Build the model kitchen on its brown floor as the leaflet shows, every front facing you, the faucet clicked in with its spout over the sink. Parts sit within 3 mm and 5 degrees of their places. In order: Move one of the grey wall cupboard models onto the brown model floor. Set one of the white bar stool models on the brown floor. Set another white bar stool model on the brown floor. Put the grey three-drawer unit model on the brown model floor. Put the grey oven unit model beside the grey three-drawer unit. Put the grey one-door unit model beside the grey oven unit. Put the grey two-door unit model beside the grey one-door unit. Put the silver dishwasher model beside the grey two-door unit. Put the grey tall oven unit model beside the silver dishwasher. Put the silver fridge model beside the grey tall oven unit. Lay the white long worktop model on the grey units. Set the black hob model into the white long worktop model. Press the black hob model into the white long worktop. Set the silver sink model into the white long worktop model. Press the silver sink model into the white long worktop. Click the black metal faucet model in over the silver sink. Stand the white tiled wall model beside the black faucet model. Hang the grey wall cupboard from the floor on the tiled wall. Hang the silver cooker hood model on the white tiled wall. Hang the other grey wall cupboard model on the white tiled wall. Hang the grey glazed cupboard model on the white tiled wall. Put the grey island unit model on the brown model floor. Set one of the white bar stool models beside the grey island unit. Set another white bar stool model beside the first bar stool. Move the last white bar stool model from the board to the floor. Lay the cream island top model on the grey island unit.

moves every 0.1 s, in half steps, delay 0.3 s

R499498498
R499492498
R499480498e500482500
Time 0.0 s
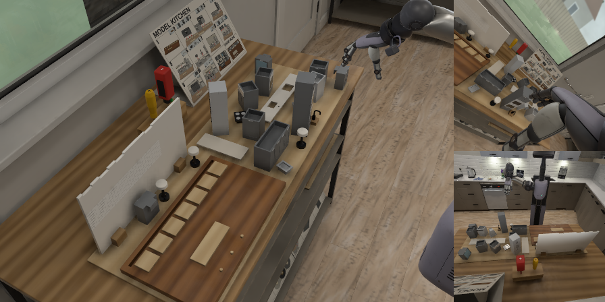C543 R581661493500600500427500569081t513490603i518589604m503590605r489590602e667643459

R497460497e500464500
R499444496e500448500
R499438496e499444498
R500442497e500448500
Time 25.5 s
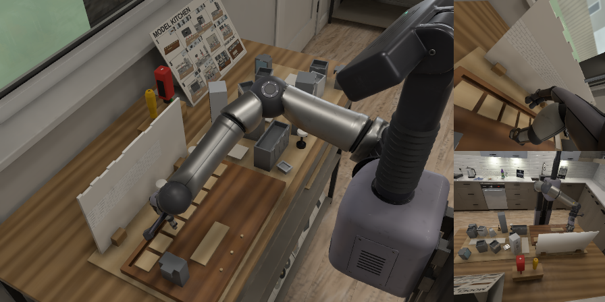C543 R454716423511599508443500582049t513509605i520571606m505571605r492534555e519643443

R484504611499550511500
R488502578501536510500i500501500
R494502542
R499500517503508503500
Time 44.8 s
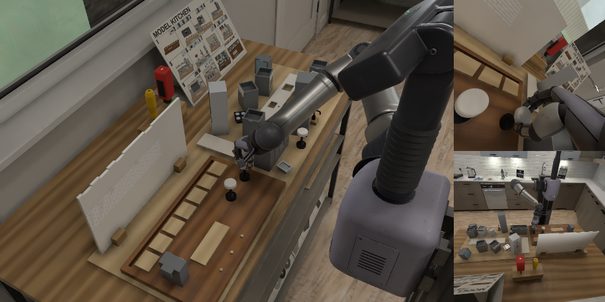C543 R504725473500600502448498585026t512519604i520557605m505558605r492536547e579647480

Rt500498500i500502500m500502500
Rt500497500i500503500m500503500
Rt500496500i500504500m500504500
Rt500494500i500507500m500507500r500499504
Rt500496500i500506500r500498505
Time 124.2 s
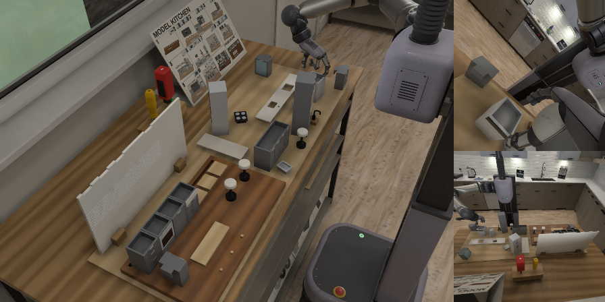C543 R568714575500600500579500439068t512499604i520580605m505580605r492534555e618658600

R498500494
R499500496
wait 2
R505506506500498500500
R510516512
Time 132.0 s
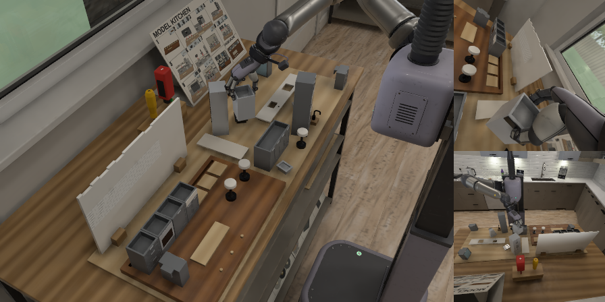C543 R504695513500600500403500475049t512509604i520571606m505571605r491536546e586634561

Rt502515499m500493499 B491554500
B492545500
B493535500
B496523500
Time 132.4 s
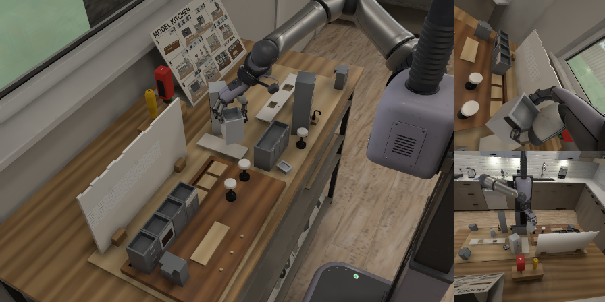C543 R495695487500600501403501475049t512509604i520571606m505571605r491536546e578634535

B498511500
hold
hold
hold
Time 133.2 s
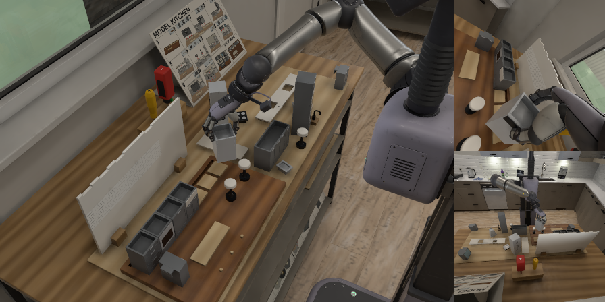C543 R490695472500600500403500475049t513509605i520571606m506571605r491536546e573634520

R464514470500540500500
R451520461500554500500
R440532451500566500500e415502422
R435546448501570502500
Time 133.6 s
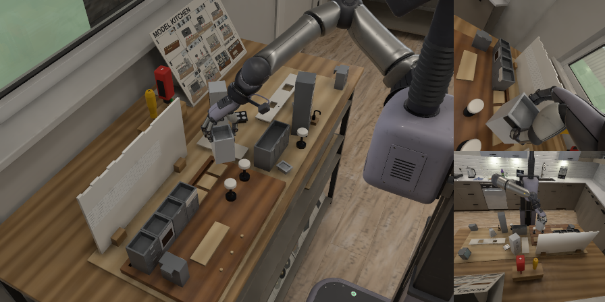C543 R489696471501600500402501480049t513509605i520571606m506571605r491536546e571633518

R436566449501570502500
R441580453501564502500
R457576465501550502500
R475562477501532502500
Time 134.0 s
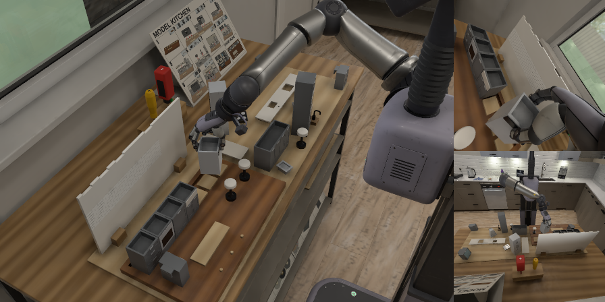C543 R480701464501600500401501516049t513509605i520571606m506571605r491536546e558633506

R489538491
hold
R502502499
hold
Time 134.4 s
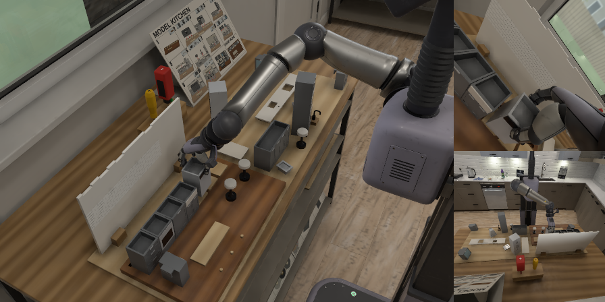C543 R471715457501600500412501547049t513509605i520571606m506571605r491536546e545641490

hold
hold
hold
R503498500
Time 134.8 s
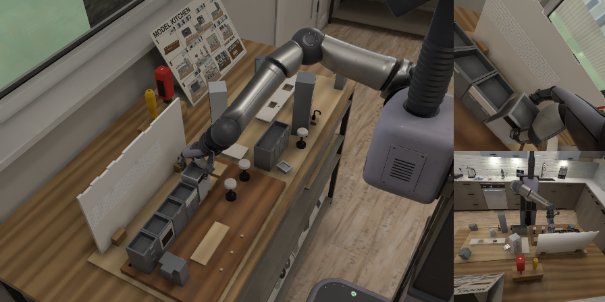C543 R470717457501600500412500548049t513509605i520571606m506571605r491536546e545642490

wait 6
R499500496498500501500
R499502493
R498506491496502501500
R498506491
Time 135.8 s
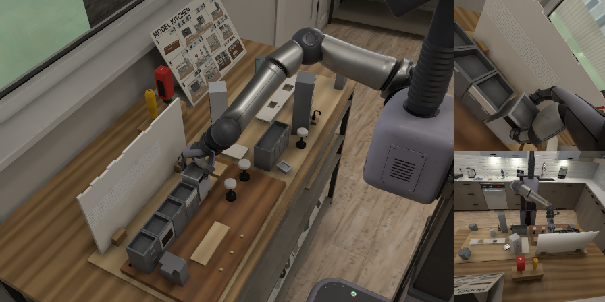C543 R471717457501600500412500548049t513509605i520571606m506571605r491536546e545642490

R498508494e497512500
R500508497e498510501
R502508499e498510501
R502506499e498508501
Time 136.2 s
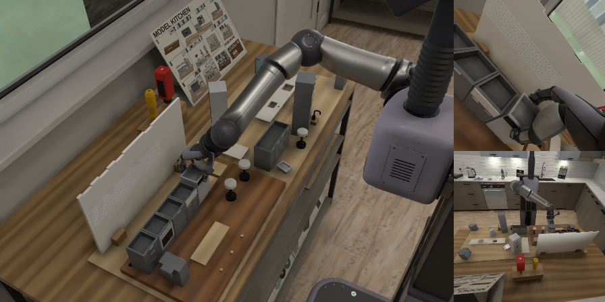C543 R470718456500600498413501549049t513509605i520571606m506571605r491536546e545643490

R502508499
R502506499
R502506499
R500502500
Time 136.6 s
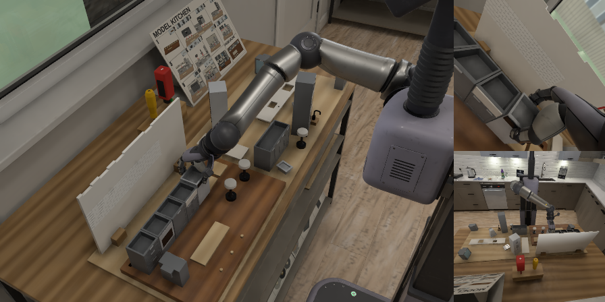C543 R470720456500600498413501549049t513509605i520571606m506571605r491536546e544644490

R500504500
R502504499
hold
hold
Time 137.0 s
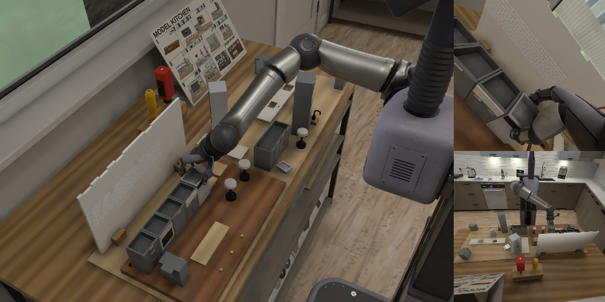C543 R470721456500600498413501549049t513509605i520571606m506571605r491536546e544645490

hold
hold
hold
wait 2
R500500500t501508500i499496500m500497500
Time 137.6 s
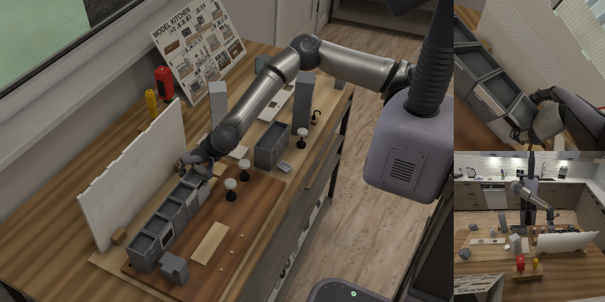C543 R470721456500600498413501549050t513508605i520571606m506571605r491536546e544646490

Rt499500500i500499500m500499500
Rt500499500i500502500m500502500
Rt500498500i500503500m500503500
Rt500497500i500504500m500504500
Rt500494500i500505500m500505500r500499502
Rr500499504
Rr500499504
Rt500499500r500499505
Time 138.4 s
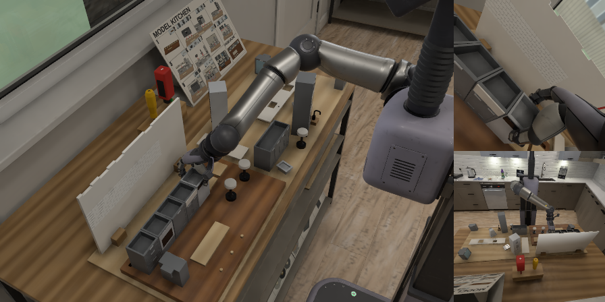C543 R470722456500600498413501549057t512505605i520574606m506574605r491536546e544646490

Rr501499504
Rr501499504
hold
hold
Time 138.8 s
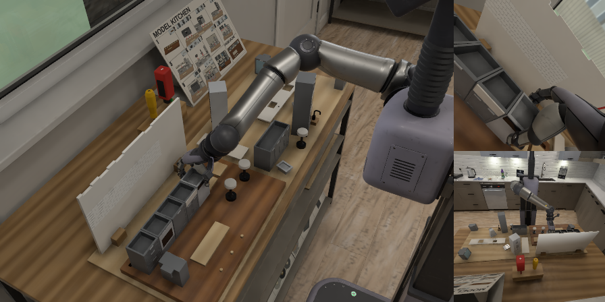C543 R470722456500600498413501549064t512501605i520577606m506577605r491535552e544646490

R502480499r500500501
R502462499
R502448499
R503450497
R502464499
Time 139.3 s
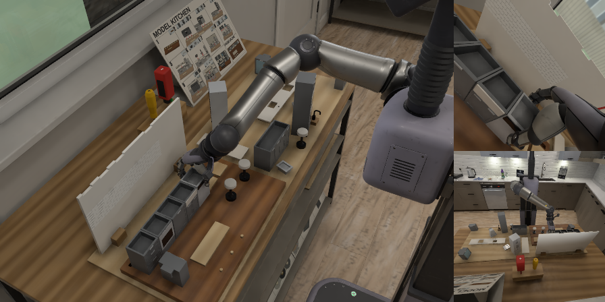C543 R469720456500600498413501549064t512501605i520577606m506577605r492534555e544644490

hold
hold
R500498497
hold
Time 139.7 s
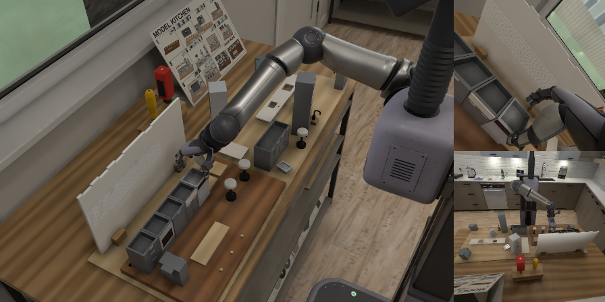C543 R470713456500600498413501549064t512501605i520577606m506577605r492534555e546640490

hold
Rt500499500i499502500m499501500r500500501
Rt500495500i499506500m499504500r499498511
Rt500492499i498509499m499508500r498510535
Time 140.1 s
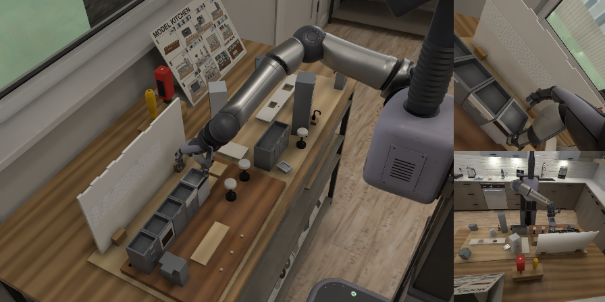C543 R470712456500600498413501549064t512501605i520577606m506577605r492534555e546640490

Rt500490499m498510500r497536545
Ri498506499m499509500r498552535
Ri499504499r499543514
Rr500526500
Rr500512498
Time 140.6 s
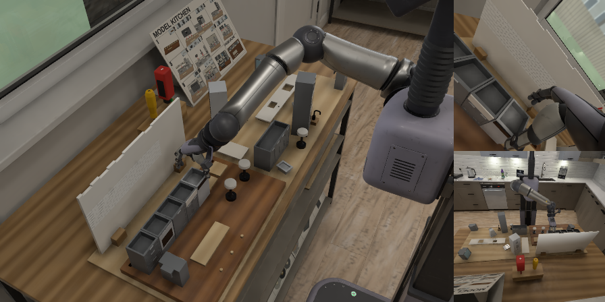C543 R470712456500600498413501549079t512494604i519585605m504585606r490542589e546640490

hold
R504496502t500509501i500496500m500495499r500497499
R516486513501498502500i500496500r500496500
R530472529501496502500t500507501i500497500m500495500r500496500e527476540
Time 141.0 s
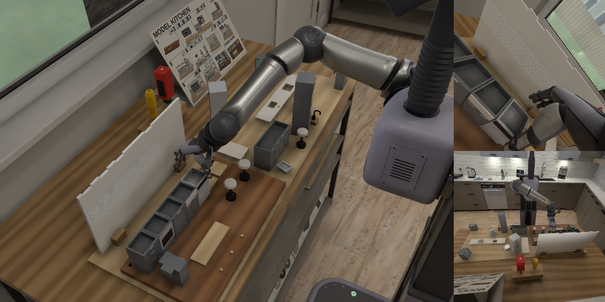C543 R470712456500600498413501549081t512490603i517587605m504590606r489587603e546640490

R558458556500492500500i500501499m500494501r500495500e552462571
R582448578500490500500m500495500e576454593
R599442595500488500500i500503498e602448605
R608440602502486499500t500504501i500506499m500501500e621454605
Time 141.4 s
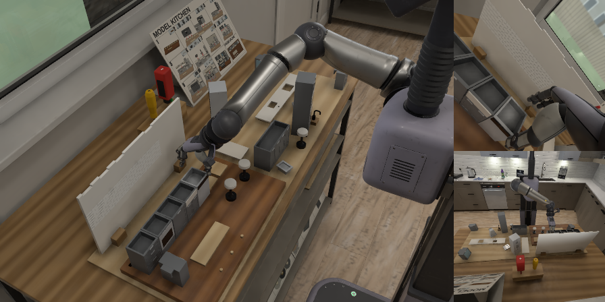C543 R472711458499600499412500548072t512498604i517580607m504585605r489585602e547638493

R612438604502486499500t500509501i500503499m499500500e637464599
R612438604502486499500t500499500i501503498e650478590
R612438604502486499500i500499499m500499500e661494581
R611440605502486499500t500496499e666512569
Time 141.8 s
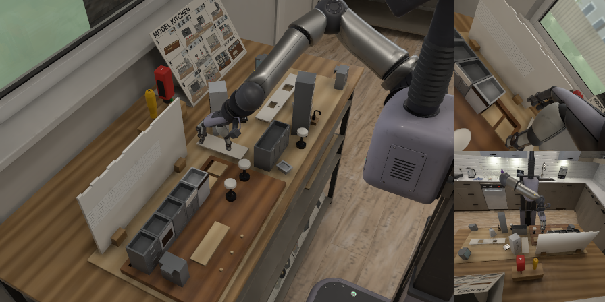C543 R487701473499600499409500542069t512499605i517580607m504580605r489581602e563630510

R607442601502486499500t500498500i500498500e664528554
R596446591502486499500e650540538
R577458571502488499500e619542522
R554470548e581538512
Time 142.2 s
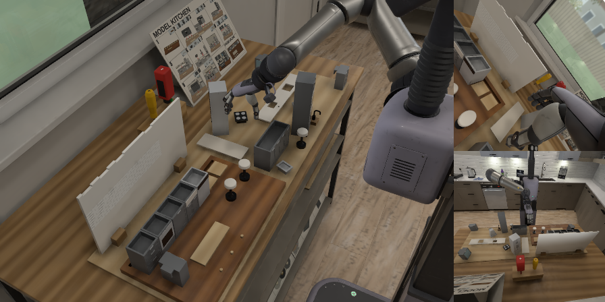C543 R506691492499600499406499534069t512499605i517581605m503580605r489581602e590628525

R529484525
R512492511
hold
hold
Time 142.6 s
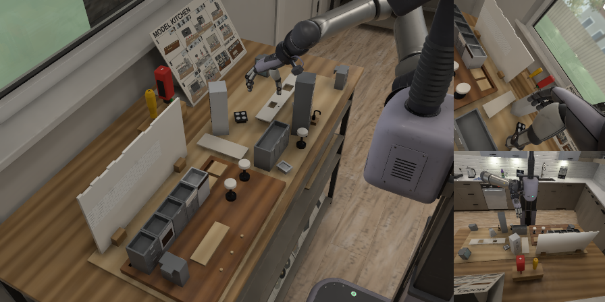C543 R521683506499600500404499527069t512498605i518580605m504580605r489581602e613635530

hold
hold
hold
R497498497
hold
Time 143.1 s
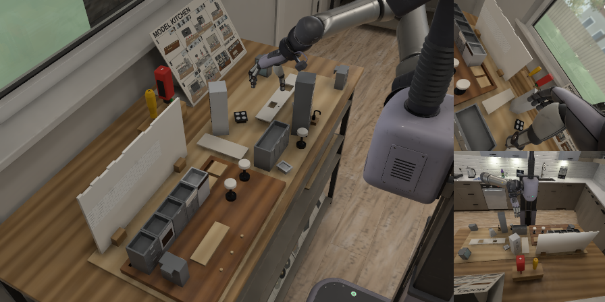C543 R522682508499600500404499527069t512498605i518580605m504580605r489581602e615636530

R497500497
hold
R499500498
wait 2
B498496500
B494485500
B489470501
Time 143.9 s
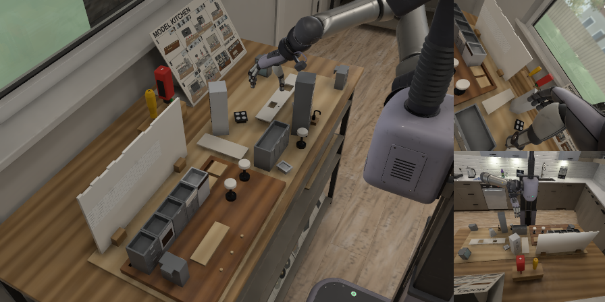C543 R522682508499600500404499527069t512498605i518580605m504580605r489581602e615636530

B484457501
B480448501
B478444500
B479446500
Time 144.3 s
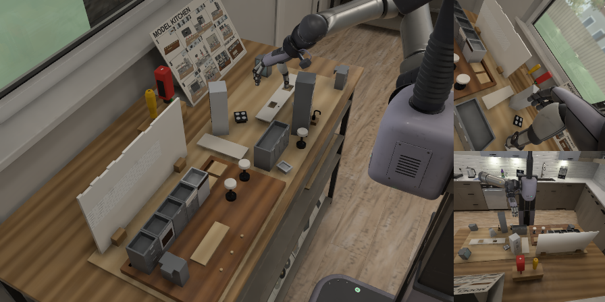C543 R527682512500600500404500527069t512499605i518580605m504580605r489581602e619636534

B482453501
B486464501
B491478500
hold
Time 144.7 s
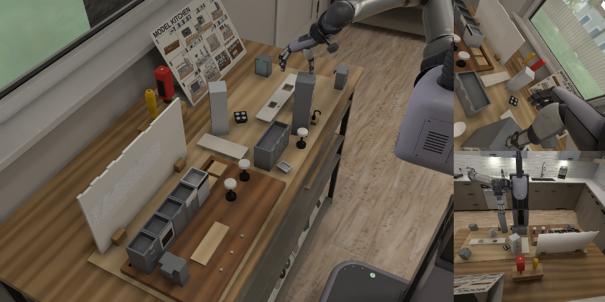C543 R549682531499600500404499527069t512499605i518580605m504580605r489581602e641636553

hold
hold
hold
R504500505500500500500
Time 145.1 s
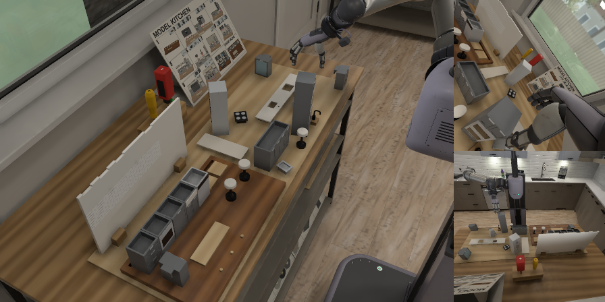C543 R554682534499600500404499527069t512499605i518580605m504580605r489581602e646636557

R504498502
hold
hold
hold
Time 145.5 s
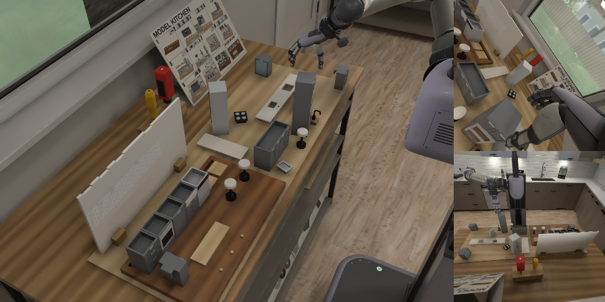C543 R553682534499600500404499527069t512499605i518580605m504580605r489581602e646636557

hold
hold
hold
hold
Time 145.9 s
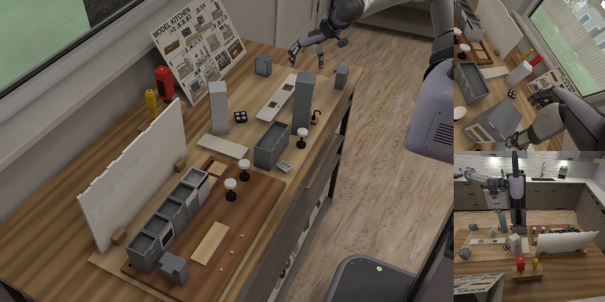C543 R553682534500600500404499527069t512499605i518580605m504580605r489581602e646636557

hold
R499508490
R500518482
R500530479
R500534482
R499536490
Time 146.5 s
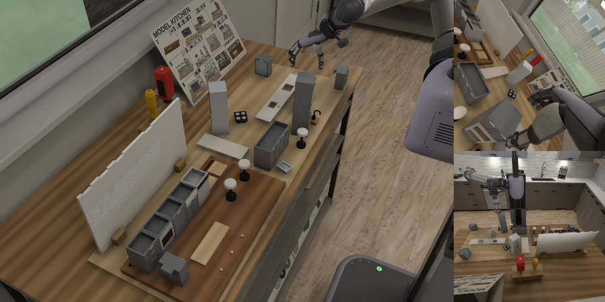C543 R553683533499600500404499527069t512499605i518580605m504580605r489581602e646636557

R499538493
R499538496
R500534497
R500522497
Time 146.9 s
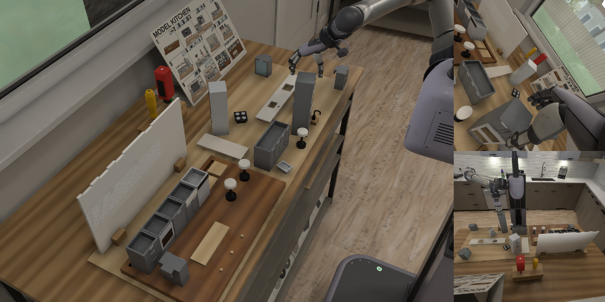C543 R553689531500600500404500527069t512499605i518580605m504580605r489581602e644636557

R500510497
hold
Rt500502500i500496500m500496500r500496500
Rt500503500m500495500r500495500
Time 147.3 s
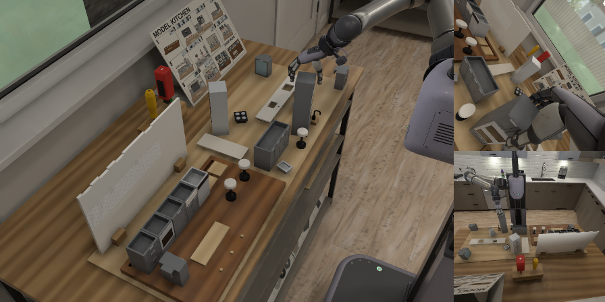C543 R553694531500600500404500527069t512499605i518580605m504580605r489581602e643638557

R499500498i500496500m500495500r500495500
Rt500503500i500496500m500495500r500495500
Rt500503500i500495500m500495500r500495500
Rm500495500r500495500
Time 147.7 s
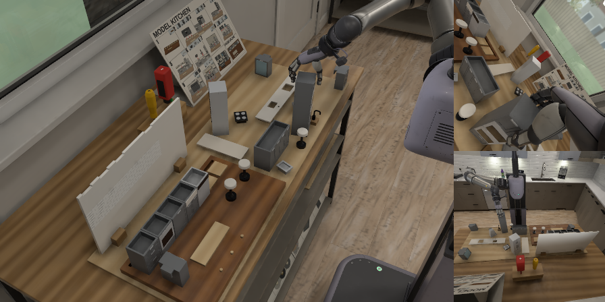C543 R553695530500600500404499527063t512501605i517577605m504576605r489577602e643638557

Rt500503500i500496500m500495500r500495500
Ri500495500m500495500r500495500
Rt500503500m500501500r500495500
Rt500498500i500495500r500495500
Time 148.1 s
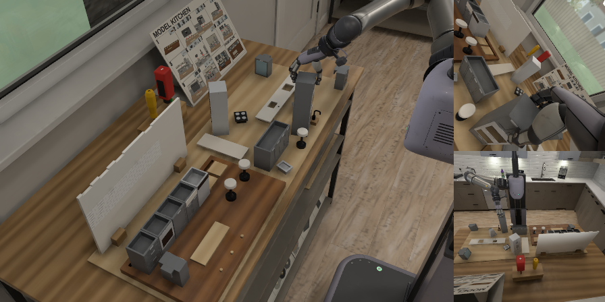C543 R553695531499600500404499527055t512504605i517572605m504571605r489571602e643638557

Rt500503500i500498500m500498500r500499500
Rt501513499i500494499m500494499r500499500
Rt501523498i500491499m500492499r500498500
Rt501524498i500488499
Rt501524497i500486498m500491499r501496499
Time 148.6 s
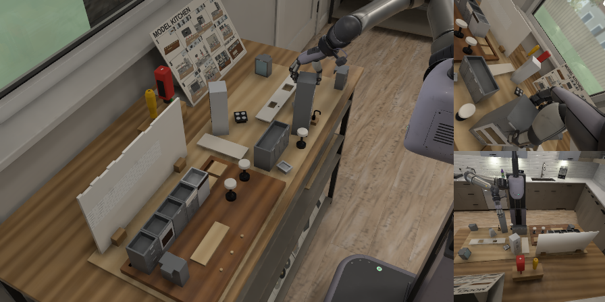C543 R553695531499600500404499527053t512503605i517568605m504570605r489567602e643638557

hold
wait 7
R502498496
hold
hold
